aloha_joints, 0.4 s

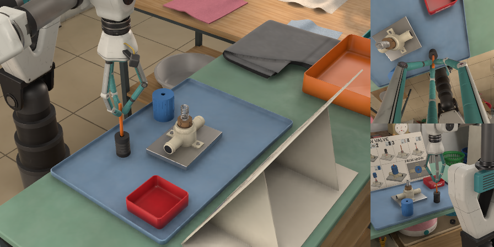R joints 114 41 -86 136 112 -92 -118, 401 -72 133, -3 -1 -100, -83 -56 3, 3, tips 0 -6 199, 9 5 199, -6 4 200. Torso joints 281. Camera 1081 -842 843, -44 67 -59, 84 54 -1
[1.986, 0.708, -1.502, 2.370, 1.962, -1.600, -2.056, 0.02, 0.000, -0.006, 0.199, 0.009, 0.005, 0.199, -0.006, 0.004, 0.200, 0.281]

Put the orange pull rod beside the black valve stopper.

[1.965, 0.710, -1.516, 2.383, 1.932, -1.588, -2.050, 0.00, 0.000, -0.004, 0.198, -0.001, 0.000, 0.195, 0.001, 0.003, 0.197, 0.281]
